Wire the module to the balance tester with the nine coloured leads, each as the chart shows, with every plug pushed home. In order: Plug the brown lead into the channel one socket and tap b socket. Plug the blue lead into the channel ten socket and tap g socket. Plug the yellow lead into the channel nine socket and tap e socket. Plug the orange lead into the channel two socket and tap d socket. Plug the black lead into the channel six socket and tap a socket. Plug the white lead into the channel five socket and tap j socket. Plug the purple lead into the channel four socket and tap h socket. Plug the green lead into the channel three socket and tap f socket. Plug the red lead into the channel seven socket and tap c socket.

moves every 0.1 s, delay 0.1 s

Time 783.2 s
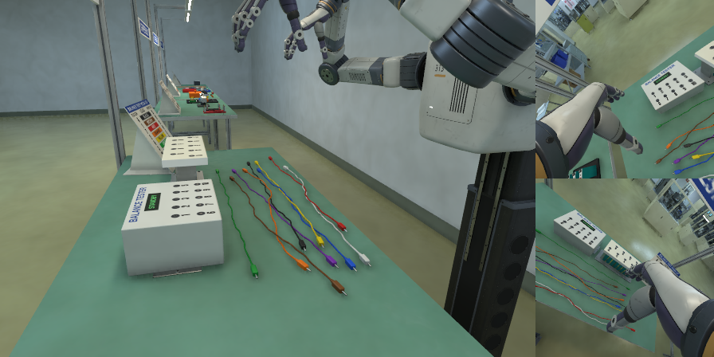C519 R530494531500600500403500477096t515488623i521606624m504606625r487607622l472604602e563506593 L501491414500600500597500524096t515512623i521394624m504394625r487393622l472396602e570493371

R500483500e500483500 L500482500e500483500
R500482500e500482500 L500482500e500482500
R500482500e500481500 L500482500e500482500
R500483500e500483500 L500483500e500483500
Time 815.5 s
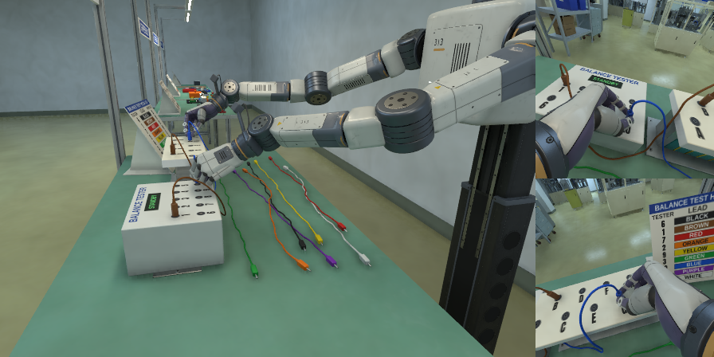C519 R431559544484571431404505528000t515535624i517556626m506545563r490543556l478542551e544523569 L453571462450571550572503569000t518463624i516443625m506455563r490457556l478459551e563526411

R498518499 L498517501e499499504
R498518499 L498516500t499475489e499499504
L498516500e500500502
hold
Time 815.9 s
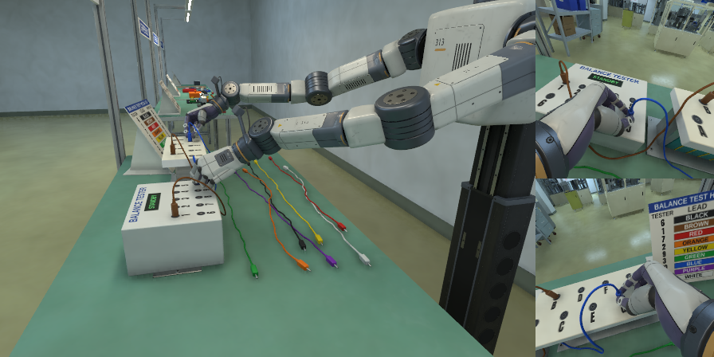C519 R431560544483570431404504528000t516536624i518556626m506545563r490543556l478542551e543523568 L453573462449570550572503569000t520462623i516442625m506455563r490457556l478459551e562525412

R498518498
hold
hold
R498511498 L497509501
R498504498t501522492i502478490 L497504501t499481492i504521491
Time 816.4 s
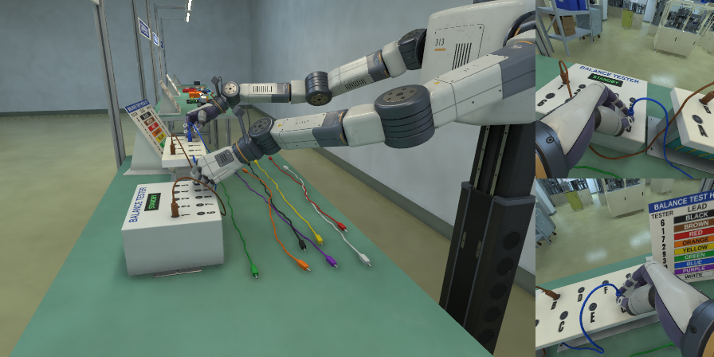C519 R431560544483570431404504528000t516536624i518556626m506545563r490543556l478542551e544523568 L453573462449570550572503569000t520462623i516442625m506455563r490457556l478459551e562525411

R498502499t501507498i501492497 L497502500t499493498i501507498
R498499500t501499500i500501500 L499499499t501501500i500499500
R501490505t501497500i499503500 L504490495499500499500t501503500i500497500
R505479513502499500500t501496500i499505500 L511480490498501499500t500504500i499495500
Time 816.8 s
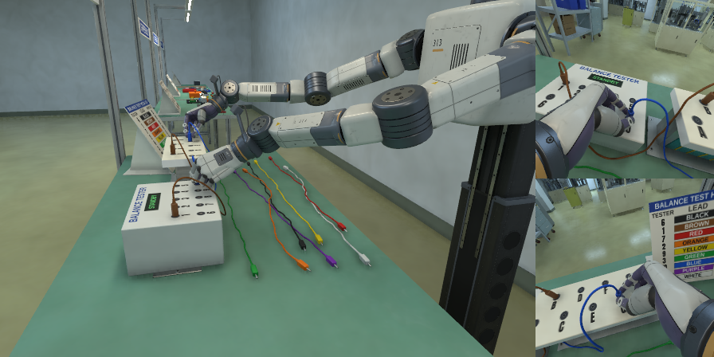C519 R431559544484571432404506528001t516534624i518556626m506545563r490543556l478542551e544523570 L453573462450571550572502569000t519464624i516442625m506455563r490457556l478459551e562524410

R514471526509497500500t500494499i498509499m500499505r500499502l501498502e511484528 L522472484492503496500t497506500i499494500m500501505r500502504l500500503
R524472534518494501500t499496500i498507500m500499506r500498506l500499503 L534472482484505492500t496505500i499496500m500501504r500501504l500501503e501474462
R531483537524492501500t499498500i498504500m500500506r500499504l501498506 L541480483478507489500m500501508r500502507l501502506
R534495537526492501500m500500504r500499503l500499503 L544490483476509488500l500501504
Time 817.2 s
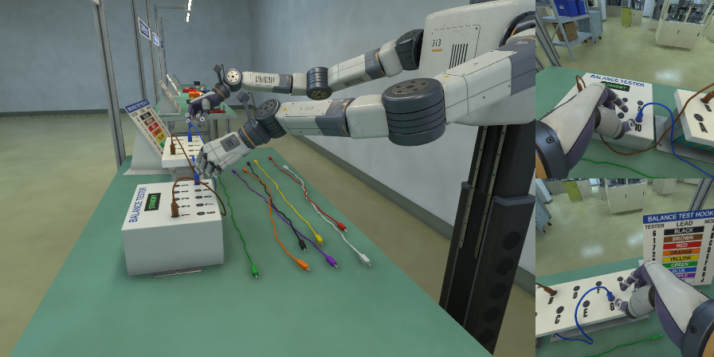C519 R435550553487579441403502525011t516528624i516564625m506544567r490542558l478541553e548518579 L461564457456579543575505566009t518470624i515435626m507456566r490459559l478459553e563519398

R535507536527492500500m500501503r500500502 L545501485475509487500t498501501r500500504l500500503
R536513534528491500500m500500502l500500502 L545506485475508487500m500499503r500500502l500500502e501482486
R537518531528491500500m500500502r500500502l500500503 L546510487475508487500m500500502r500500502e499483492
R538521531527491500500m500500502r500500502l500500502 L547513488475509486500m500500502e498484496
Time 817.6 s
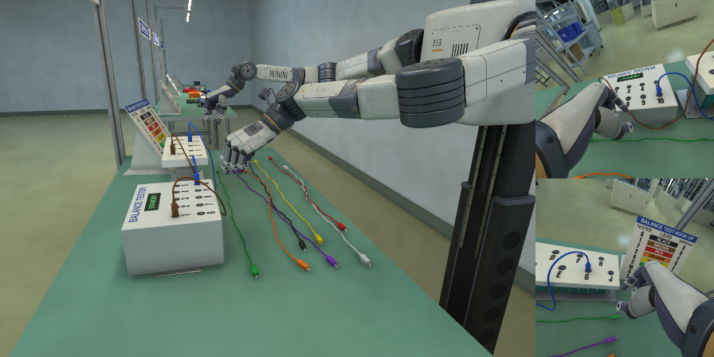C519 R450552569490596473401494513012t515528624i515565626m506544571r490541562l478540556e560514594 L480563449474595517583513554011t515472625i515435626m507457571r490459564l478460557e564510389

R538524530527491500500r500500502l500500502 L547515490474509486500m500500502r500500502l500500501
R537526529527491501500m500500502r500500502l501500501 L546516490474508487500
R536529527528491501500 L546518491475508487500
R535530527528492501500r500499501 L546520491475508487500l501501501e495497511
